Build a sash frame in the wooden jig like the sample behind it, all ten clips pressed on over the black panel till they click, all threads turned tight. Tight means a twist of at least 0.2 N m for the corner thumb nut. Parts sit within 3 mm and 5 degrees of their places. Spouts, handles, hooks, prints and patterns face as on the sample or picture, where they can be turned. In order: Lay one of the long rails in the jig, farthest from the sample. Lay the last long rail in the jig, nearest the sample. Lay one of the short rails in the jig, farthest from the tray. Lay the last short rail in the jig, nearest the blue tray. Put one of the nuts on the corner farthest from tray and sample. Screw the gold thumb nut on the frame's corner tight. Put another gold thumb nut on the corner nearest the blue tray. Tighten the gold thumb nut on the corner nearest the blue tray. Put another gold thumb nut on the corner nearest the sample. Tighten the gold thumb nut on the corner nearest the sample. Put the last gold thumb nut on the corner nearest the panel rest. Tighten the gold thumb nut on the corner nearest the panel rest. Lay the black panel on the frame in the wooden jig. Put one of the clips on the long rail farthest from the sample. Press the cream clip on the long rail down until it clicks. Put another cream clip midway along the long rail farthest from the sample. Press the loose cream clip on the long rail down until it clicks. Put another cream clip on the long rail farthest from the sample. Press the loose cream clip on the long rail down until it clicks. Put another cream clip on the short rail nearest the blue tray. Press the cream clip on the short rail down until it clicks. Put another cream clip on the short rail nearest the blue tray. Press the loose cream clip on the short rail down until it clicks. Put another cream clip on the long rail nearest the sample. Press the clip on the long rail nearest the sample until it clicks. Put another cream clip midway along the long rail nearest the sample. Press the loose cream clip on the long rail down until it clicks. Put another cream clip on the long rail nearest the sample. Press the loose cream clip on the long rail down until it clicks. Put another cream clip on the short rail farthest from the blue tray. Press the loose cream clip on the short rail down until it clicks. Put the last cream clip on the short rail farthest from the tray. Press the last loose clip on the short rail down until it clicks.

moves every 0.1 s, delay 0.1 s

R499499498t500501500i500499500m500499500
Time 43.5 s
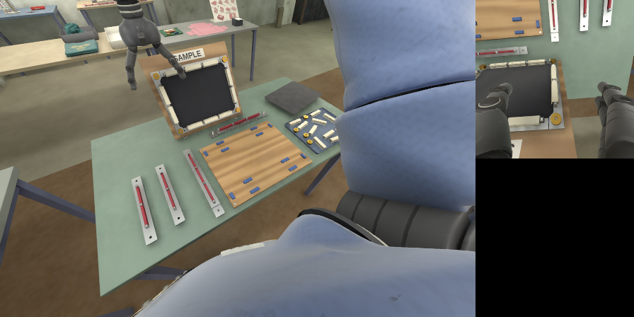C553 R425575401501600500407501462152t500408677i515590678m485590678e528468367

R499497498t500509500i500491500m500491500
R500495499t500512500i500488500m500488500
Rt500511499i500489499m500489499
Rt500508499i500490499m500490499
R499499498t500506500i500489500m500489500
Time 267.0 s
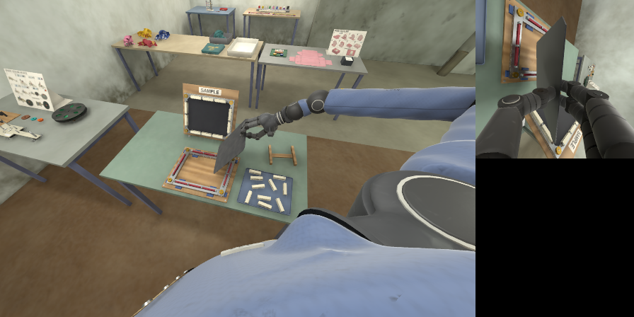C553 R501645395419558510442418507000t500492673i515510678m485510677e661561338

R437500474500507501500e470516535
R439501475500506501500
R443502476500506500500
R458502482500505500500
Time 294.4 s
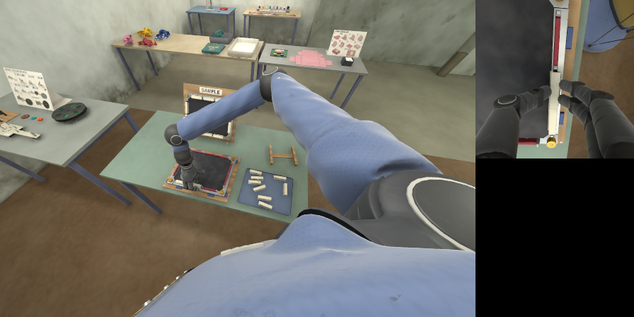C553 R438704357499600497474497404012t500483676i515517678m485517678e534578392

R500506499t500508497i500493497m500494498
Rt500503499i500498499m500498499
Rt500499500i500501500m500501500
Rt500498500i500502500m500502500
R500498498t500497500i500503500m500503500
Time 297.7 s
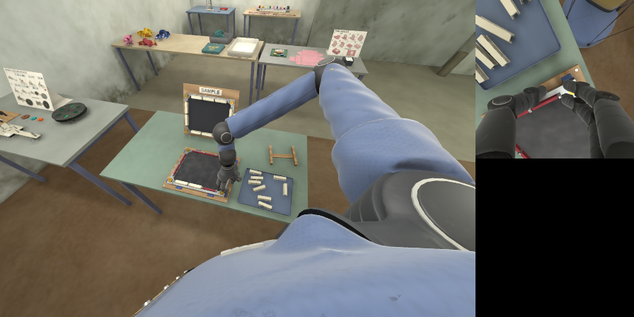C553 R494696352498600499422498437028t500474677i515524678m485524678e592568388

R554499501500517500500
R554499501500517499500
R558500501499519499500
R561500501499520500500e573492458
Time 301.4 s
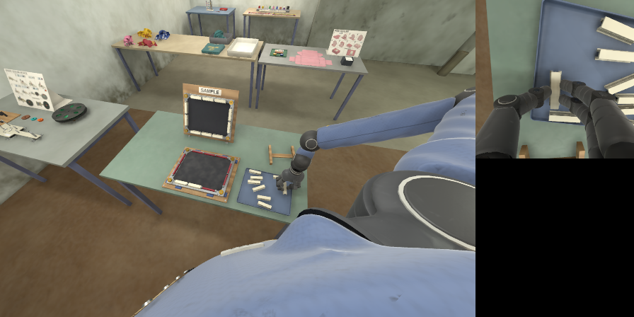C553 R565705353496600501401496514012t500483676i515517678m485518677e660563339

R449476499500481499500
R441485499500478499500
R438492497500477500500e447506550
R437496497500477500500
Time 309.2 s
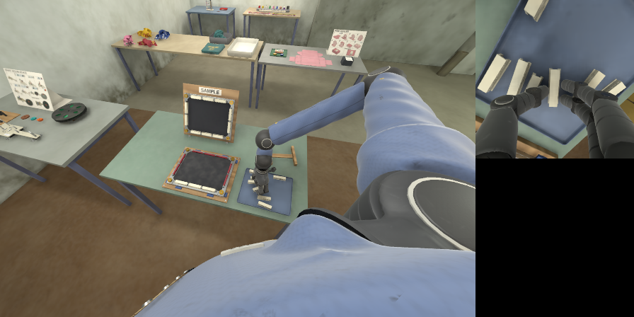C553 R530712355501600497532497405017t500480676i515520678m485520678e620570375

Rt500504500i500496500m500496500
Rt500499500i500496500m500496500
Rt500502500i500499500m500499500
Rt500506497i500497498m500497498
Rt500511496i500494497m500494497
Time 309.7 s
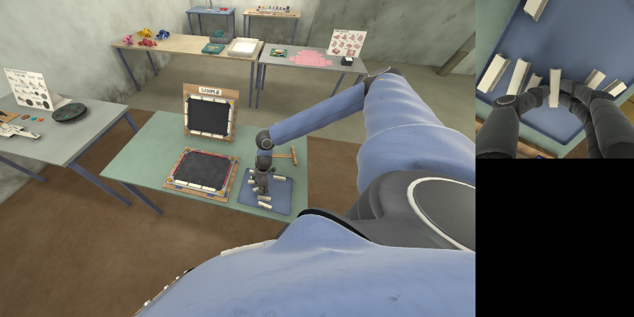C553 R530712355501600497532497405014t500481676i515518678m485518678e620570375

R499499499t500512495i500492497m500492497
R499498499t500510496
hold
hold
R499494499
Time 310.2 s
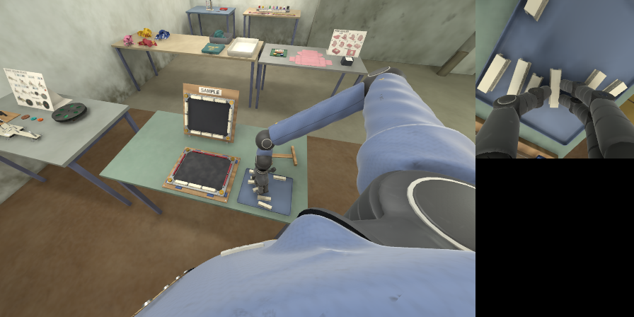C553 R529712355501600497532497405012t500483676i515517677m485517677e620570375

R499489499
R494482499500497500500
R487476501500493500500e492486506
R474472503500486500500
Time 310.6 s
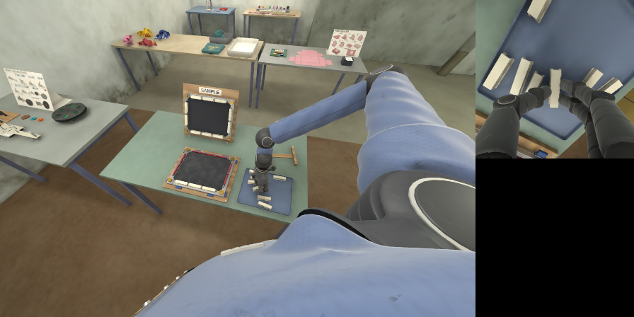C553 R528707355501600497535497406012t500483676i515517677m485517677e619566376

R462473506500479499500
R452479508500473499500
R447486510499470499500e446490524
R443493510499468500500e443493522
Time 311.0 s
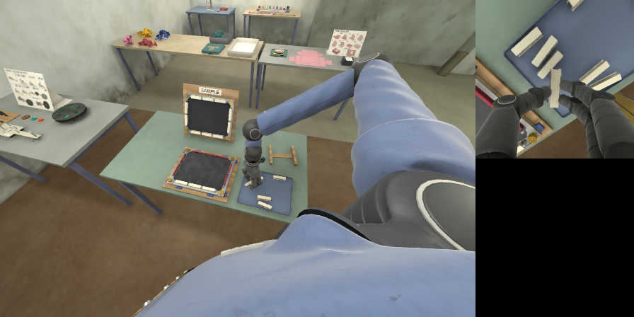C553 R511697359502600497563496422012t500483676i515517677m485517677e599561386

R444499510500468500500e442499518
R447504509500470500500e445503514
R453506508500473500500e450503510
R465506505500480500500e465501507
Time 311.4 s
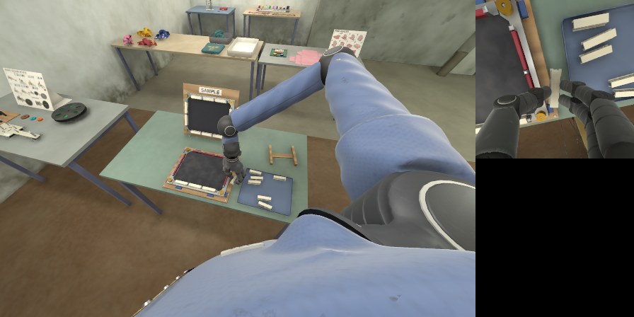C553 R489698364504600497591495458012t500483676i515517677m485517677e575561393

R477504503500487501500e480502503
R490501501500494501500
hold
hold
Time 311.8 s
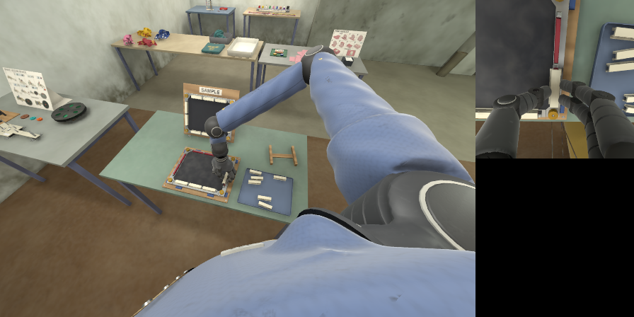C553 R481700365504600497596495474012t500483676i515517677m485517677e569561394

hold
R499502498
R499505497
R499510497
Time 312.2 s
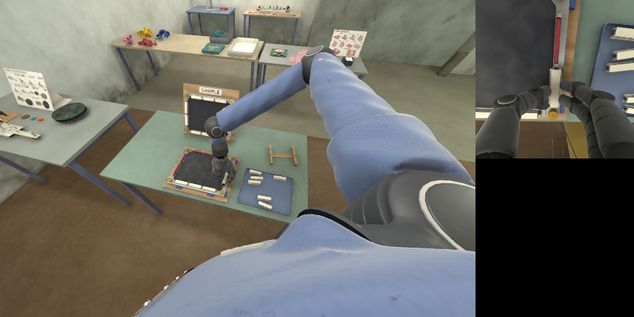C553 R481700365504600497596496474012t500483676i515517677m485517677e568562394

R500512498
R500511498501500499500
R500507499t500507498i500494498m500494498
R499502499500500500500t500502499i500498499m500498499
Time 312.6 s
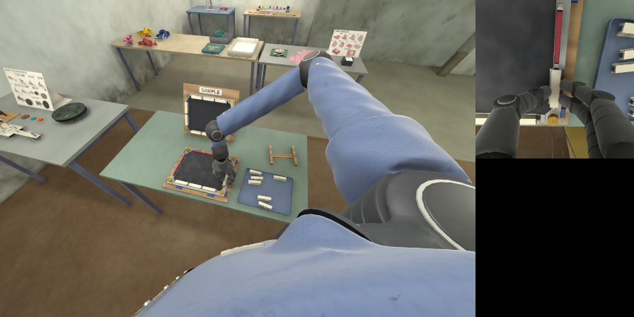C553 R481705365505600498596495474012t500483676i515517677m485517677e567565394

Rt500499500i500501500m500501500
R500499498t500498500i500502500m500502500
R500497498t500498500i500502500m500502500
R500492499t500498500
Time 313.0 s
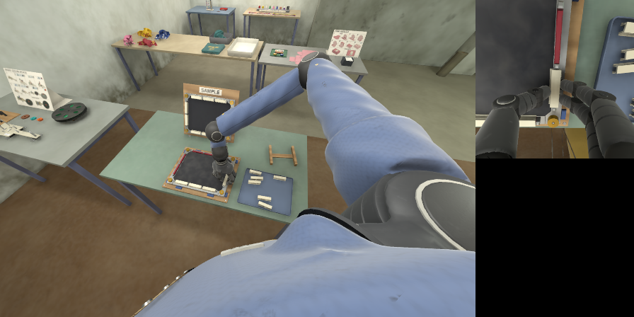C553 R481705365504600498596495474016t500481676i515519678m485519678e567565394

R502486499
R510486498501500502500t500498500i500501500m500501500
R516491497502499504500i500501500
R515502497502499503500t500498500
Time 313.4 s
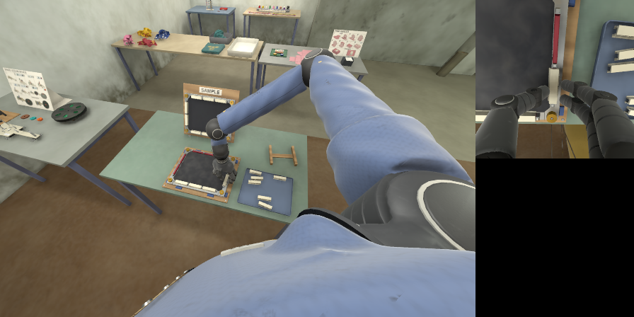C553 R484701365502600498596497474020t500478676i515520677m485521678e575563393

R509511498t500499501i500501501
R502514499501500501500m500501501
R502516499
R503516499t500497502
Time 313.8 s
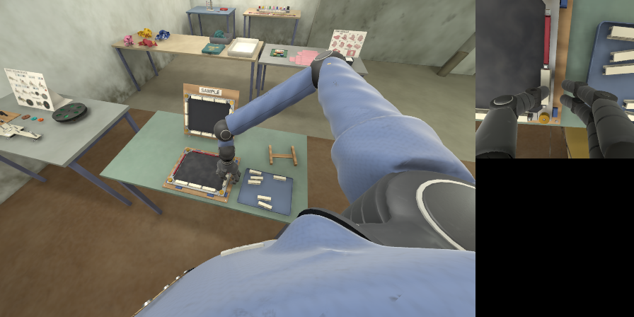C553 R486703365498600501597502475019t500480675i515522678m485522678e579565392

Rt500495503
hold
Rt500494505
Rt500493505
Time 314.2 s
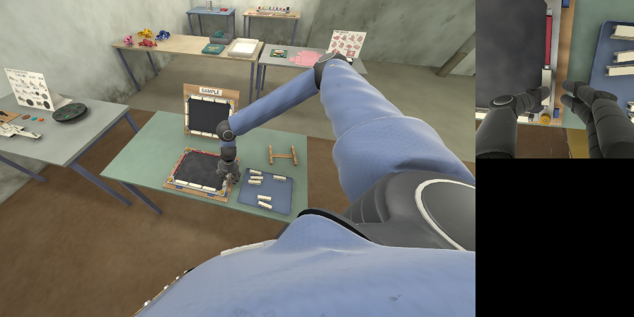C553 R486703366496600501597504475019t500480674i515522678m485522679e580565393

R504510499e487501502
R504505498499501495500t500492506e488498503
R504495498t500492505
R505486498500503496500t500491504i500502500m500502500
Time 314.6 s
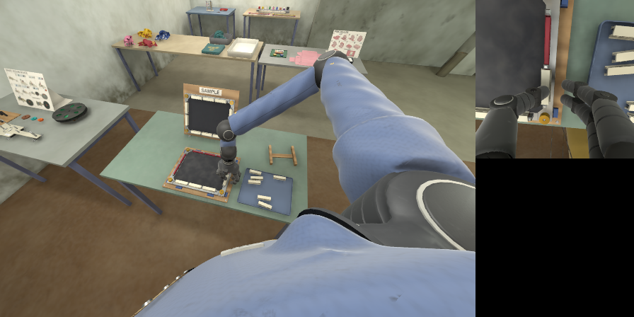C553 R487702365497600501597503474022t500477677i515522678m485522679e580563393

R510481494500510498500
R519481489499517498500t500501498
R530489485499525499500t500504497
R538496483500531499500t500504497e537503489
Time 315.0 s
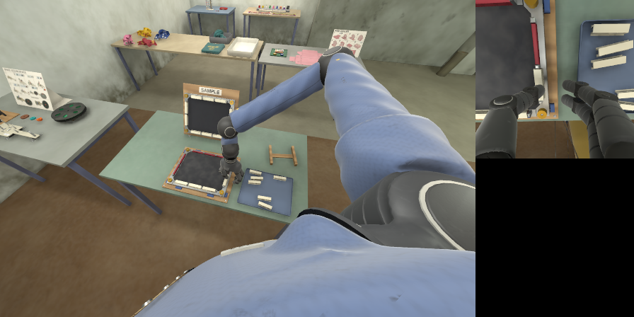C553 R493696362500600500591500458029t500472679i515523678m485524679e587561390

R541500482499535499500e541503487
R541500482499535499500e544504485
R541500482499535499500e544505482
R541501482499535499500e547504480
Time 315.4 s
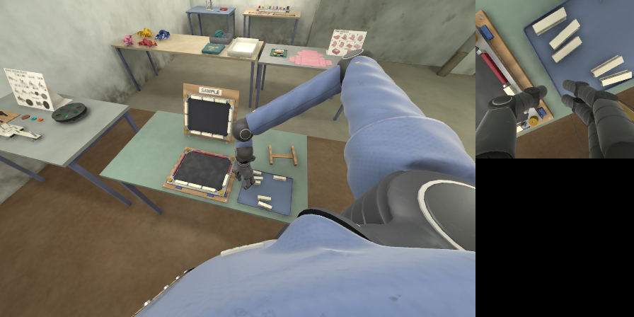C553 R510696355500600499559499419027t500475677i515523678m485524679e604562384

R540503483499535500500e548505476
R541506483499534500500e549505473
R540510483499533500500
R536513484499530499500
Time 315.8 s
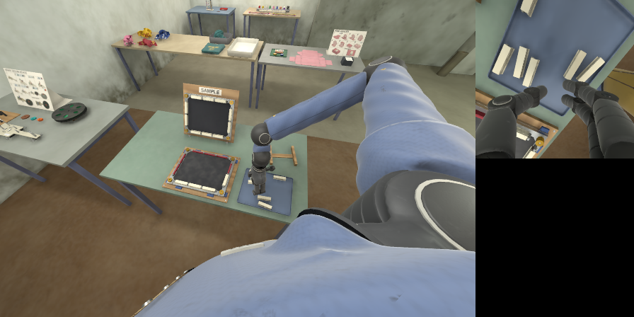C553 R528698348500600498511498401027t500475677i515523678m485524679e624564373

R527512488499523500500
R516507492499514500500
R508503496500507500500
hold
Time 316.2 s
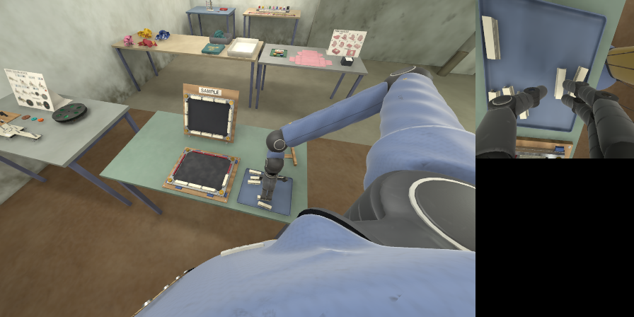C553 R538703343499600497481497402027t500475677i515523679m485524679e632567367

hold
hold
R497500491498500500500
R494502484497500500500
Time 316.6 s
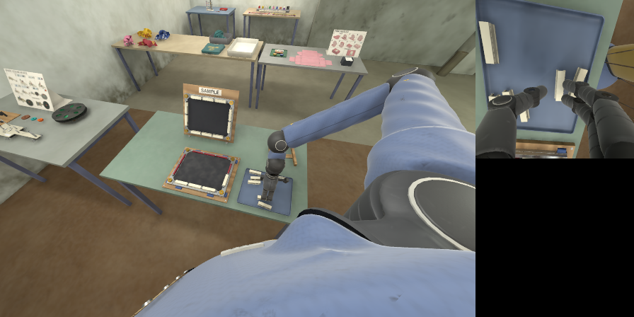C553 R538703343499600497481497402027t500475677i515523678m485524679e633567367

R491504478495500500500
R490505475494500501500e492506504
R490506475495499501500
R492506478496499501500
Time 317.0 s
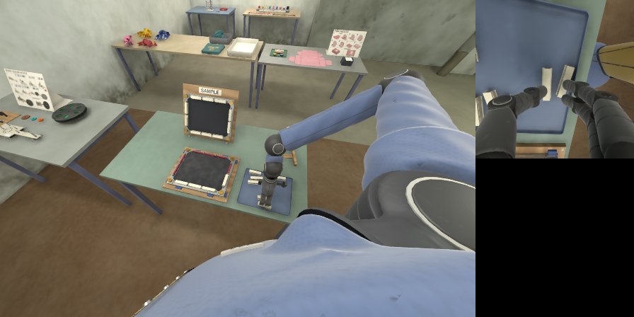C553 R534705334498599490481490402027t500475677i515523678m485524679e628570370

R495507486497500501500
R498507495
R501504501
R503500503
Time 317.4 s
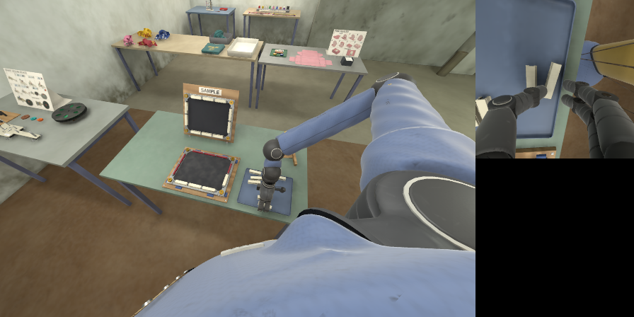C553 R533708330497599486481486403027t500475677i515524679m485524679e627572370

R504499505
R504499506
R503498507
R503497506
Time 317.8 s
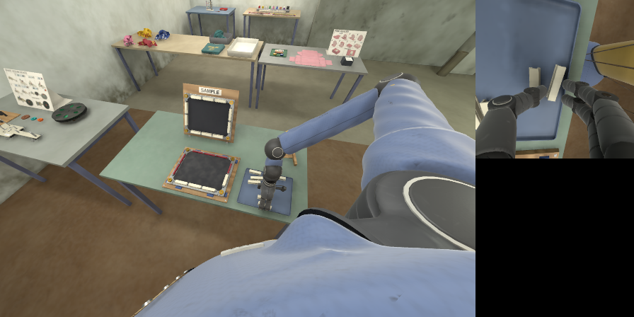C553 R535708332497599486481486403027t500475676i515524679m485524679e629571368

R502493504501500499500
R502490505502500499500
R504491511504500499500
R507494516506500499500
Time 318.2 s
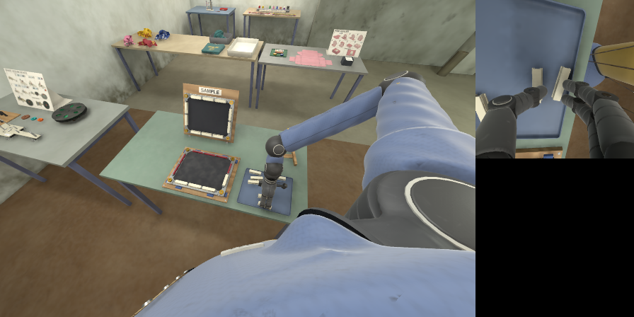C553 R536706335498599488481488403027t500475676i515524678m485524679e631569367

R507496517506500499500
R506497514505500499500e507493496
R503498508503500499500
hold
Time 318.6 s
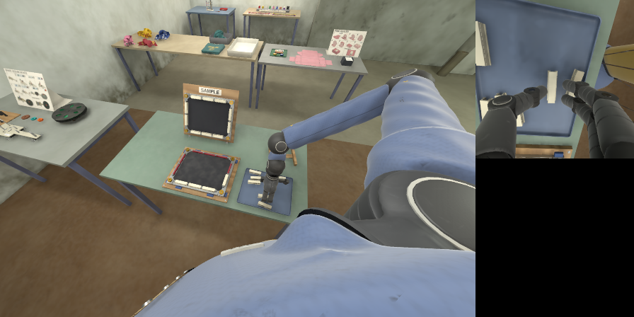C553 R539705342499600496481495402027t500475676i515524678m485524679e633567366

hold
R500499498
hold
hold
